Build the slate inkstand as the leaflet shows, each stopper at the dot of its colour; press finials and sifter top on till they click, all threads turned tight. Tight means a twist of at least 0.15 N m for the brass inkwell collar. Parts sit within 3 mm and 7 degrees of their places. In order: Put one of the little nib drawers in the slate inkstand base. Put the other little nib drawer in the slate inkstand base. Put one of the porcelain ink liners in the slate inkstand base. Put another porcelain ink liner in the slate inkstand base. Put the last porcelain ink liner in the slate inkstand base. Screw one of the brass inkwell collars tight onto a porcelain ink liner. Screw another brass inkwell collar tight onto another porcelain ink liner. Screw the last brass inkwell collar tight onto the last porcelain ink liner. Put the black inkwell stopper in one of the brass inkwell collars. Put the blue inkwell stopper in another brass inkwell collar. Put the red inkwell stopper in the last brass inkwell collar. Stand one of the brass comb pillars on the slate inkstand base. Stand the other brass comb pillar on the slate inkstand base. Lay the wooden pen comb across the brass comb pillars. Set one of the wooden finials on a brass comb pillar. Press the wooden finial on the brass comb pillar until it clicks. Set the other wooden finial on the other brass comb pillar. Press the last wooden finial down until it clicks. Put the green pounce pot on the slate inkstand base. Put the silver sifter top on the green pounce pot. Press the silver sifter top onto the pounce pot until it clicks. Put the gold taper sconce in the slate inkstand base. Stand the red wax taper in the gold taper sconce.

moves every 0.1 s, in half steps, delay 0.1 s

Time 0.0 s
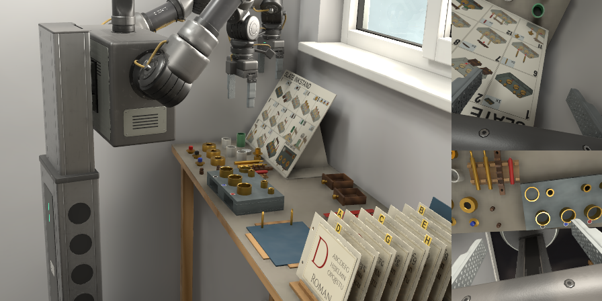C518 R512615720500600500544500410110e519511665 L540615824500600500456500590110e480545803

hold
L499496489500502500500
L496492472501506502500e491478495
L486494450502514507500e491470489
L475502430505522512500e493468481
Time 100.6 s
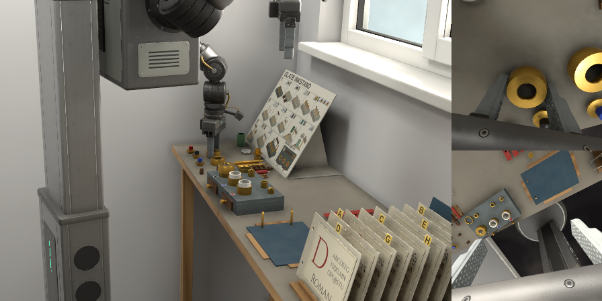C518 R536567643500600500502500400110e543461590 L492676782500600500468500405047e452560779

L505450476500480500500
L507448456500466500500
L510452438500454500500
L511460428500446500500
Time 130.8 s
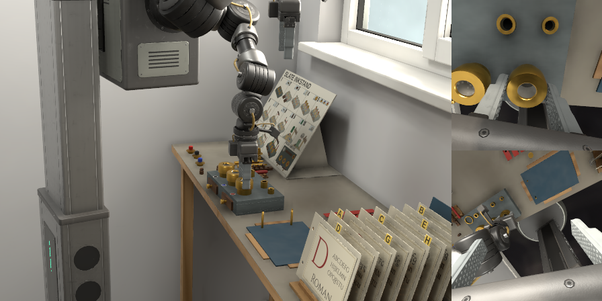C518 R536567643500600500502500400110e543461590 L515661672500600500503500400048e509556721

L500500500500618500500
L500500500500618500500e501502498
L500500500500618500500e500502500
L501500498500618500500e497508503
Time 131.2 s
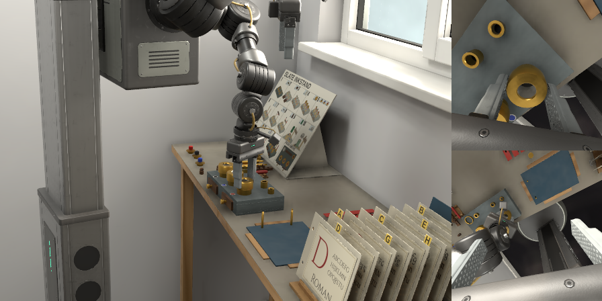C518 R536567643500600500502500400110e543461590 L515661672500600500428500430048e509556721

L501500498500618500500
L501500498500616500500e501500498
L501500498500600500500
L499500498500578500500e496510507
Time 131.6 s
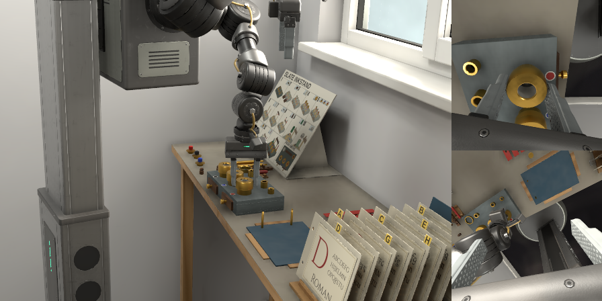C518 R536567643500600500502500400110e543461590 L515662672500600500400500506048e509556720

L499500498500544500500
L499500498498516499500
hold
hold
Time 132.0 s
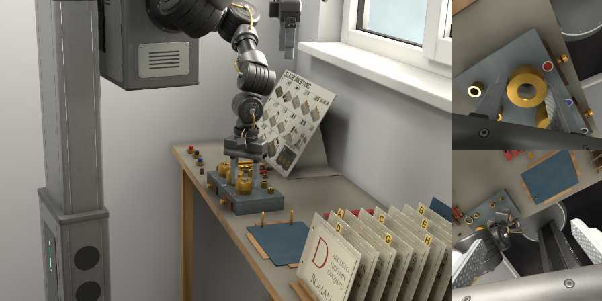C518 R536567643500600500502500400110e543461590 L515662672500600500409500541048e508557721

L499500498500500500510
L499500498500500500509
hold
hold
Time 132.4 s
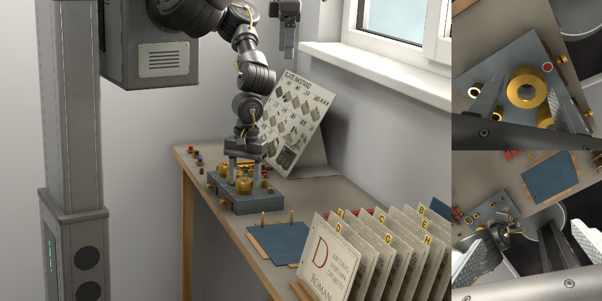C518 R536567643500600500502500400110e543461590 L515662672500600500409500542057e509557721

L499500502500492500500
L499500502500454500500
L499502502500410500500
L499500502500386500500
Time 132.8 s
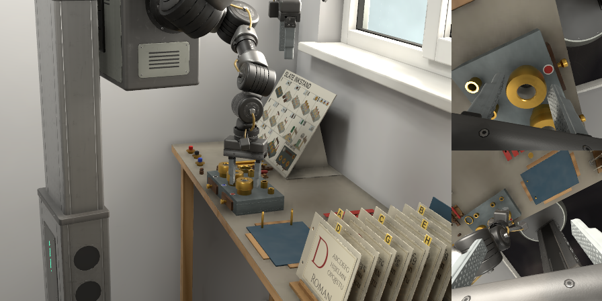C518 R536567643500600500502500400110e543461590 L515662671500600500402500521057e508558722

L500500500500382500500
L500500500500382500500
L500502500501380498500
L500500500501382498500
